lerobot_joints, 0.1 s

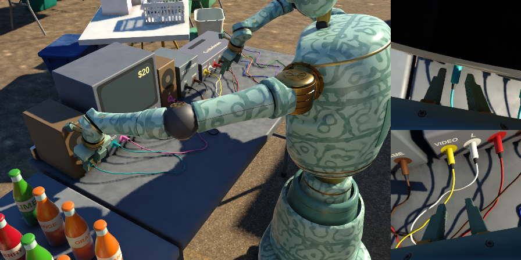R joints 117 46 -119 110 -129 71 -129, 567 -223 79, 38 0 -93, 1 -100 0, 32. L joints 101 56 -107 52 122 -61 8, 654 529 47, 38 -3 -92, -4 -100 2, 32. Torso joints 229. Base. Camera -138 1057 804, 46 -67 -59, -84 -54 -4
{"right_j1.pos": 117.1, "right_j2.pos": 45.8, "right_j3.pos": -118.5, "right_j4.pos": 110.1, "right_j5.pos": -128.7, "right_j6.pos": 70.8, "right_j7.pos": -129.1, "right_grip.pos": 29, "left_j1.pos": 100.8, "left_j2.pos": 55.7, "left_j3.pos": -107.0, "left_j4.pos": 52.2, "left_j5.pos": 121.7, "left_j6.pos": -61.2, "left_j7.pos": 7.8, "left_grip.pos": 29, "t1.pos": 229.0, "forward.pos": 0.0, "left.pos": 0.0, "turn_left.pos": 0.0}

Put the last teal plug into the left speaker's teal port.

{"right_j1.pos": 117.2, "right_j2.pos": 45.8, "right_j3.pos": -118.5, "right_j4.pos": 110.3, "right_j5.pos": -128.7, "right_j6.pos": 70.9, "right_j7.pos": -129.0, "right_grip.pos": 29, "left_j1.pos": 101.3, "left_j2.pos": 56.2, "left_j3.pos": -107.1, "left_j4.pos": 53.2, "left_j5.pos": 121.4, "left_j6.pos": -61.2, "left_j7.pos": 8.3, "left_grip.pos": 29, "t1.pos": 229.0, "forward.pos": 0.1, "left.pos": 0.0, "turn_left.pos": 0.0}
